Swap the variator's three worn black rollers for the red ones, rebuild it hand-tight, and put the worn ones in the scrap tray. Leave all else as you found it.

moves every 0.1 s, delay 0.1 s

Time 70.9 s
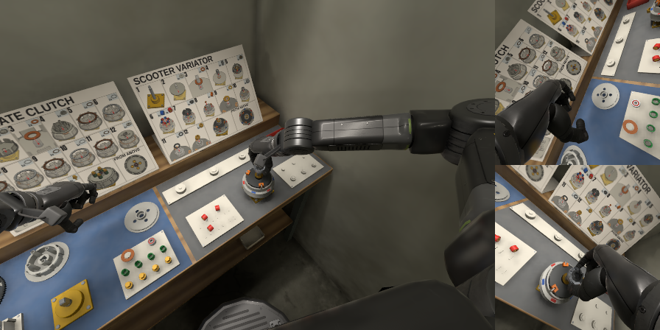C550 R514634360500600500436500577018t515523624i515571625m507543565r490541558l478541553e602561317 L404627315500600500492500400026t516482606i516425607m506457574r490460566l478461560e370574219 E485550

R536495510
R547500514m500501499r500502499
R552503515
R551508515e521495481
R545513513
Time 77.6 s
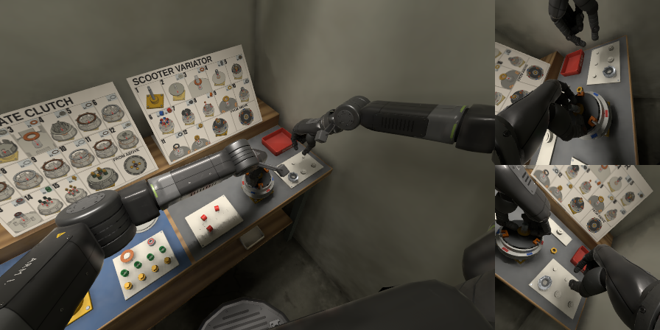C550 R548634378500600500429500570007t515531625i516563626m506544574r490540566l478539560e613557307 L512647359500600500466500406013t517473606i518434608m506456574r490460566l479461560e438592291 E485550

Lt500500499i500502499m500500498r500500499l500500499
Lt500498499i500503499m500500497r500500497l500500497
Lt500497499i501504499m500500497
Lm500500497r500500497
L499497499m500500497r500500497l501500498
L500494499t500498499i500504499m500500497l501499498e499492504
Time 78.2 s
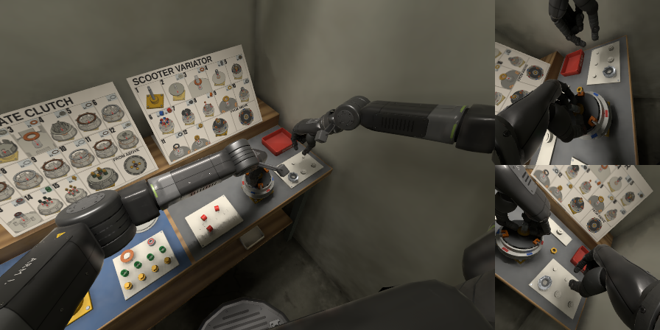C550 R548634378500600500429500570007t515531625i516563626m506544574r490540566l478539560e613557307 L512647359500600500466500406012t517473606i518435607m506456572r490460563l479461557e438592291 E485550

L500491499m500500497r500500497l500499498e498488506
L500490499m500500497l500500498e498488506
L499486499t500499499m500500497r500499498l500500498e498489505
L499481499t500500499i501503498
L498477499500501500500m500500499l500499500
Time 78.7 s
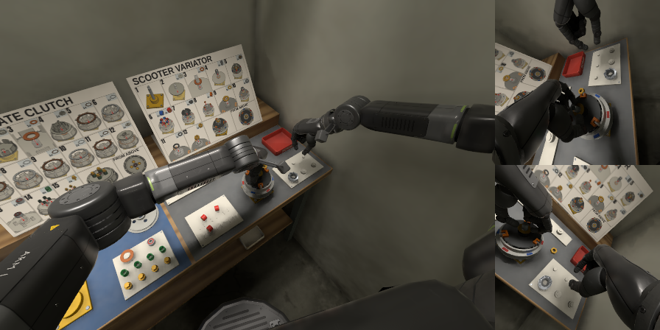C550 R548634378500600500429500570007t515531625i516563626m506544574r490540566l478539560e613557307 L512643359500600500466500406012t517472606i517435608m506456567r490460559l479460554e437587293 E485550

L494478499500502500500m500500501r500499501l500500501
L481485499500505500500i500503499
L467494499500509500500
L453501499500514500500
L445505499500516500500
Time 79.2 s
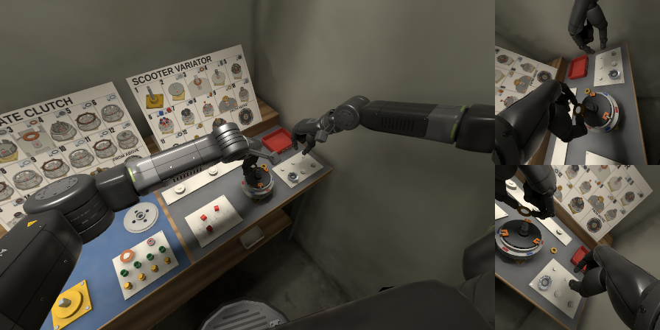C550 R548634378500600500429500570007t515531625i516563626m506544574r490540566l478539560e613557307 L505635359500600500459500409013t518473606i518435608m506456567r490458560l479460554e428583293 E485550

L442508499500517500500
L445512499499517500500
L457526500499513500500
L470541500500509500500
L485551498500505500500
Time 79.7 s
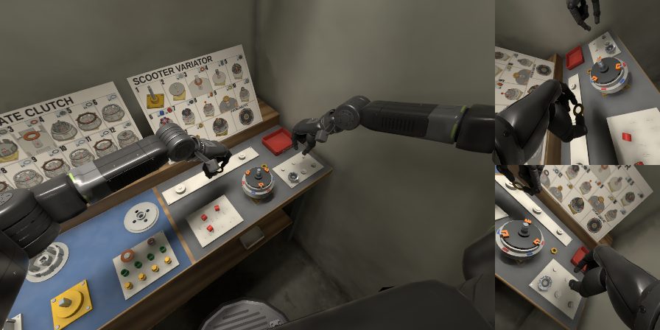C550 R549634378500600500429500570007t515531625i516563626m506544574r490540566l478539560e614557307 L479641360500600500436500423013t518473606i518435608m506456568r490458560l479460554e410584285 E485550

L494551499
L500543498t499498500
L500529499t500497499i501504498m500500499r499500499
L500517499i501505498m500500498l500499499
L499510499t500498499i501504498
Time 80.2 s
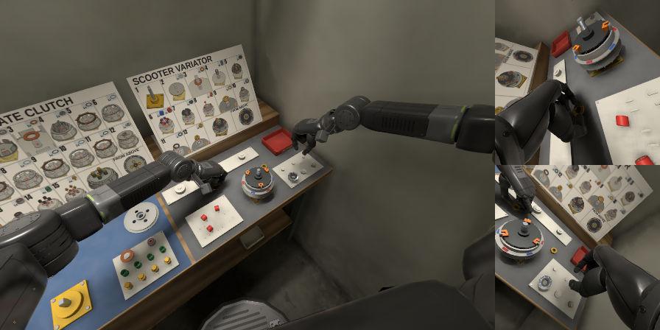C550 R549634378500600500429500570007t515531625i516563626m506544574r490540566l478539560e614557307 L476664359500600499432499426012t517473607i517435608m506456567r490458560l479460554e414594282 E485550

L499507498i500504499m501500500
L499505499t499499499m500500501r500500501l501501501
Lm500500502
hold
hold
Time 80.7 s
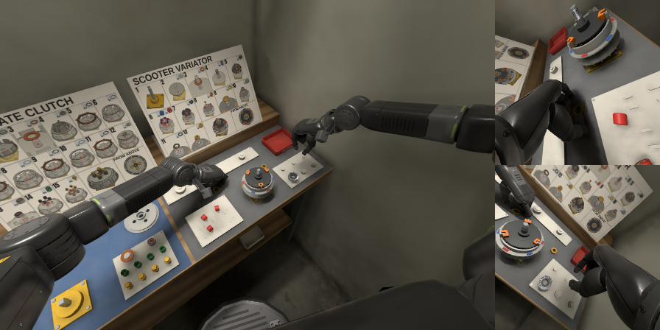C550 R548634378500600500429500570007t515531625i516563626m506544574r490540566l478539560e614557307 L476668360500600500432500426012t518473607i518435608m506456567r490459560l479460554e416596282 E485550

Lt499499499i500502499
Lt500499500i500500501m500500499
Lt500501500i500499500
Lt500502500i500498500
Lt500503500i500497500
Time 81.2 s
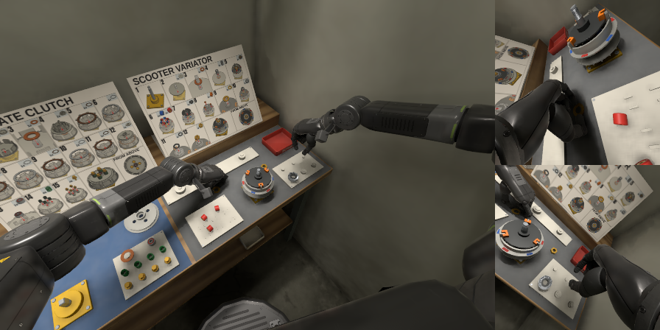C550 R548634378500600500429500570007t515531625i516563626m506544574r490540566l478539560e614557307 L476668360500600500432500426012t518473607i518435608m506456567r490459560l479460554e416596282 E485550

Lt499504500i499496500
Lt499508501i499491500m500500503r500500502l500500502
Lt499508501i499490501m500501505r500501503l500501503
Lt499507500i499491501m500500505r500502503l500501504
Li499494501m500500504r500501503
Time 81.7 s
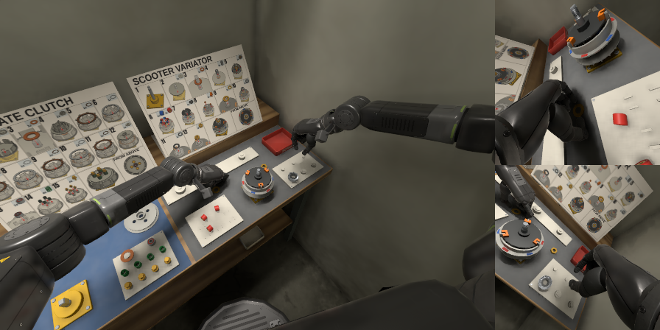C550 R548634378500600500429500570007t515531625i516563626m506544574r490540566l478539560e613557307 L476668360500600500432500426023t517480607i517428607m506456569r490459562l478460556e416596282 E485550

Lt500500499i499498501m500500503r500500503l500500502
Lt500497499i500502500m500500501
L499498499t500494499i500505499m500500497r500499498l501499498
L499492499r500500497
L499483499t500501501i500499501m500500502r500500501l501500501
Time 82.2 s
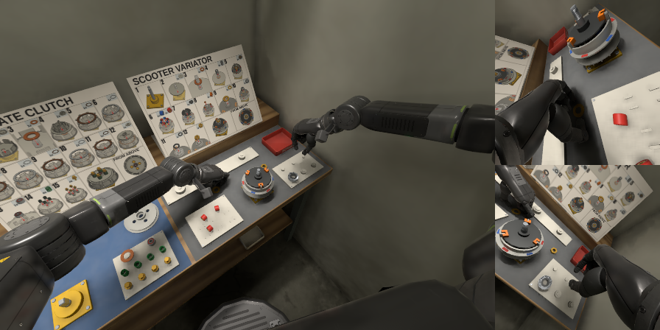C550 R548634378500600500429500570007t515531625i516563626m506544574r490540566l478539560e613557307 L475668360500600500432500426024t516480606i516426607m506456573r490460565l478461559e416596282 E485550

L500475499r500500502l500500502
L500466499m500500503r500500502e488483504
L500455499r500500501l500500501e486478505
L501447499500500499500e486476505
L503444499500499499500e489476506
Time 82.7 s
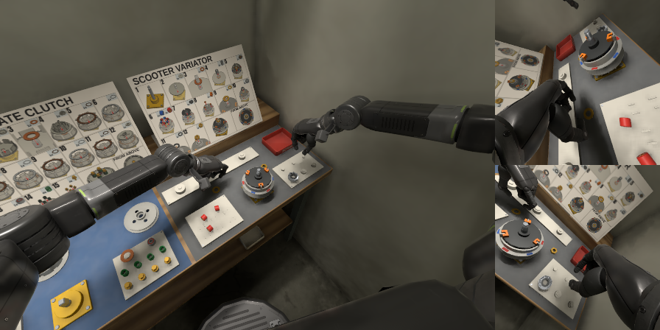C550 R548634378500600500429500570007t515531625i516563626m506544574r490540566l478539560e614557307 L476654360500600500432500426025t516481607i516425608m506456574r490460566l479460559e411589283 E485550

L512453498499496498500
L526467498498492496500
L538483498497489494500
L542495499496488493500
L543501499496487493500
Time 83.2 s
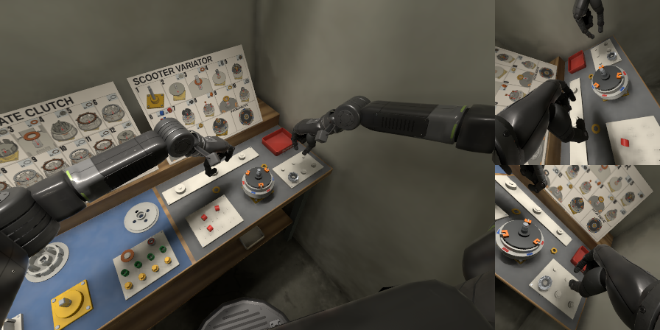C550 R549634378500600500429500570007t515531625i516563626m506544574r490540566l478539560e614557307 L485634359505600498440502420025t516481607i516425608m506456574r490460566l479461560e411583287 E485550

L543503498496486493500
L544502498496486493500e532508509
Re499497502 L544503498495487493500e534507508
L534502498496490495500e529505506
L517500498
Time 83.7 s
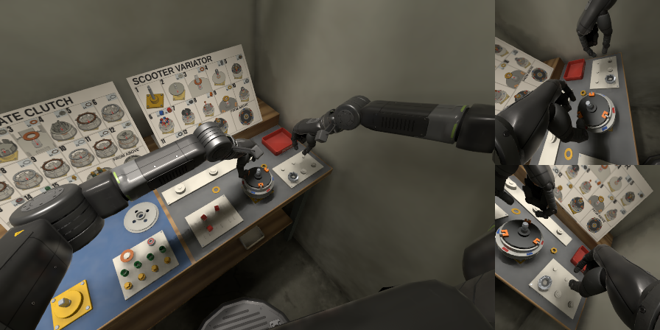C550 R548634378500600500429500570007t515531625i516563626m506544574r490540566l478539560e613556307 L509636359519598493461500408025t516481607i516425608m506456574r490460566l479461560e427587291 E485550

hold
hold
hold
L499508499t500498500i500502500
L499517499t500497499i500503499l500500499
